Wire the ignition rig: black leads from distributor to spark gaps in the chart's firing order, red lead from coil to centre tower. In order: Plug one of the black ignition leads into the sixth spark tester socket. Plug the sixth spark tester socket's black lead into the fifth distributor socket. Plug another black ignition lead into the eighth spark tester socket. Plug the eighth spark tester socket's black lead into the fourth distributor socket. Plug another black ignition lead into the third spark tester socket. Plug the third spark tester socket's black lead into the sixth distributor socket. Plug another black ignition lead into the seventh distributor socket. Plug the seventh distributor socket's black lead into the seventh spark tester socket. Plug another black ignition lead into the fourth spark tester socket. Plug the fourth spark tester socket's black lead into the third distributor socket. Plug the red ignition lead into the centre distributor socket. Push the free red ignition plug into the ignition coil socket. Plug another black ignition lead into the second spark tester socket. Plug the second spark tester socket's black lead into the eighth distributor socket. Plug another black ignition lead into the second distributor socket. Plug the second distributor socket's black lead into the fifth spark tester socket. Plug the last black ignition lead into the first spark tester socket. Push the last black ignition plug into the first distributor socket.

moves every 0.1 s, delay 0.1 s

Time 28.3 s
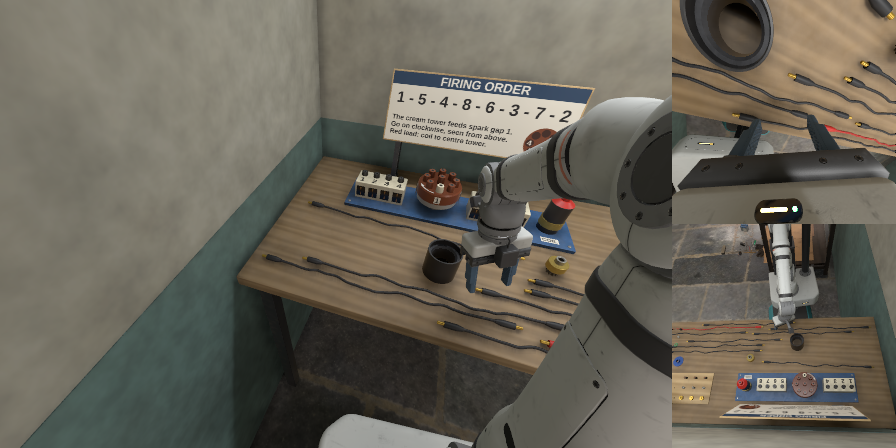C543 R579630339518596479597487521056e549521278

R516507495491485494500
R515506495491485495500
R516507495490486495500
R516507495491486494500
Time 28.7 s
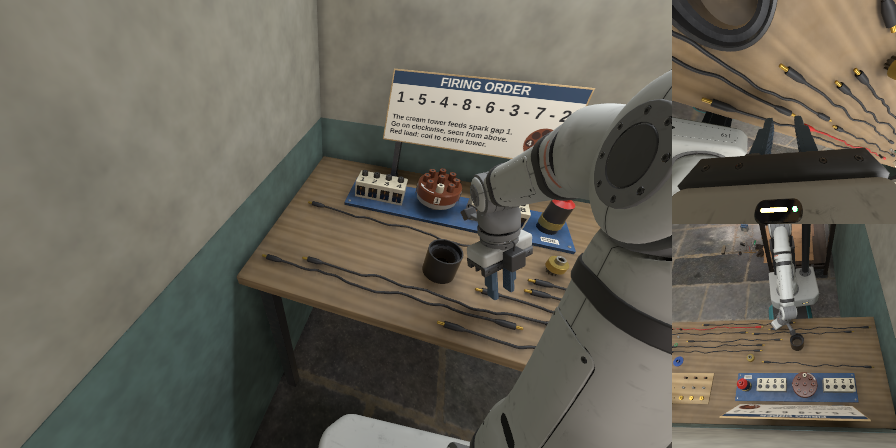C543 R585633337529592473590484541025e550522282

R515506495491485494500
R515505495491485495500
R516506496491485495500
R516507496491485495500
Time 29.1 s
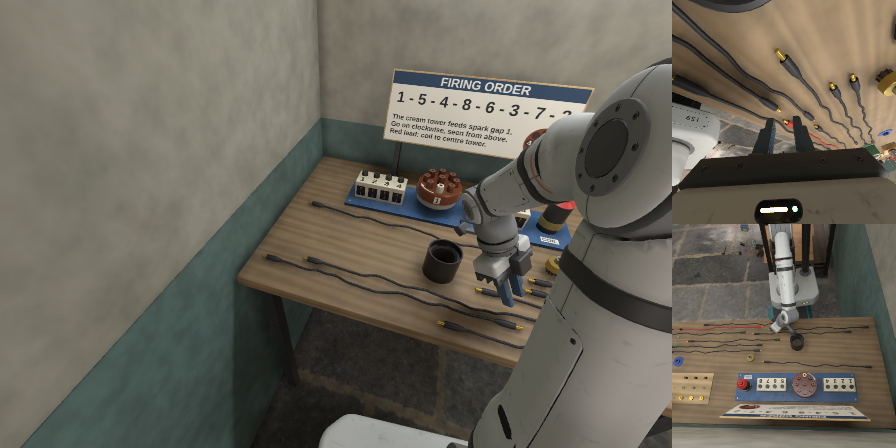C543 R592636335544584468575485564025e551524288

R515506496491485495500
R514505497491486494500
R514505497491486494500
R514505497491485495500
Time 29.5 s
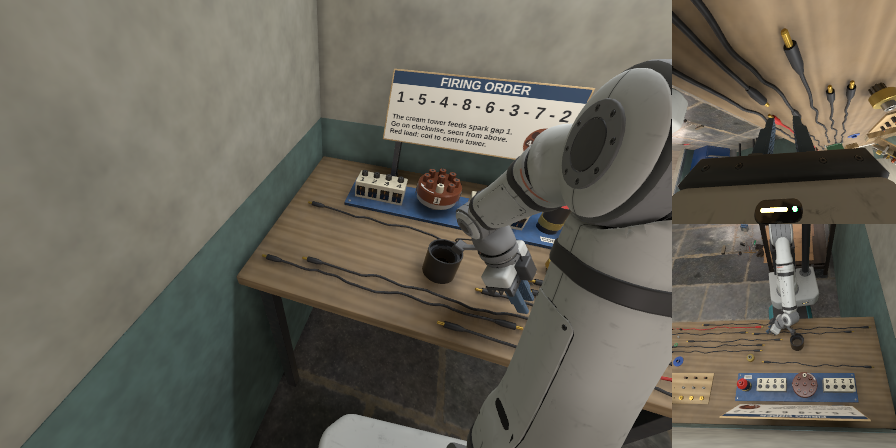C543 R599638333558575468558490581025e552525292

R514505498491485495500
R512504498491485495500
R510503499492486495500
R506502499495492497500
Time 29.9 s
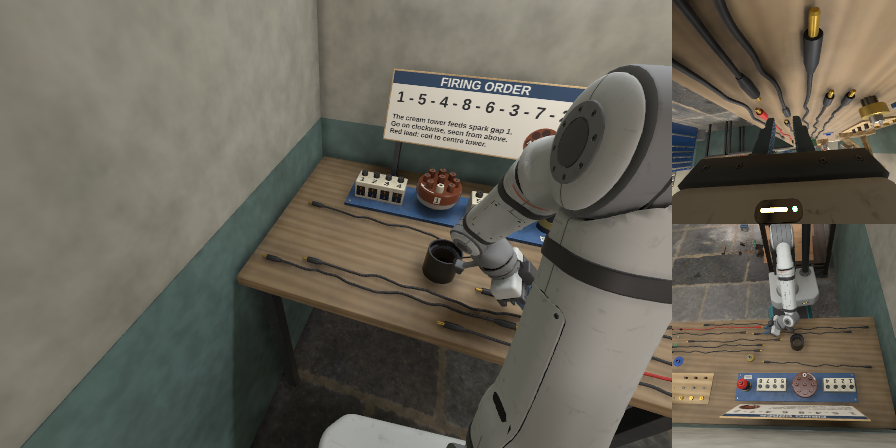C543 R605640332570566473537498593025e552526295

hold
hold
hold
R518510492500499500500
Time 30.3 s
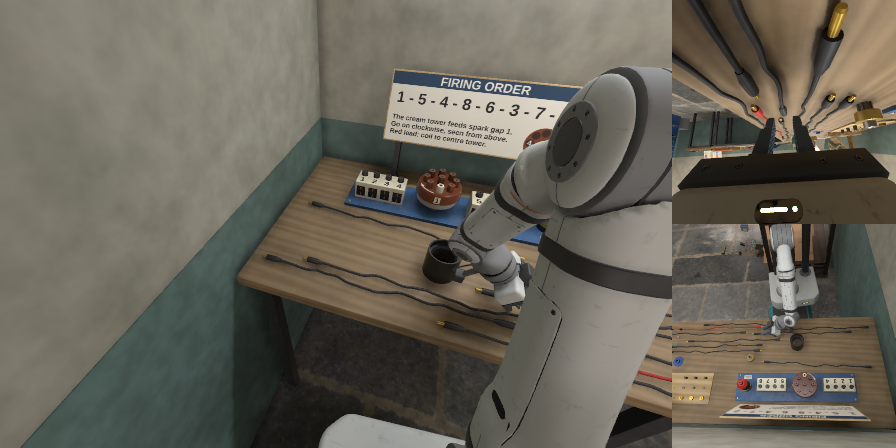C543 R606641332572564475533500594025e552527295

R535520485
R531519487500499500500
R516511494
R507506497
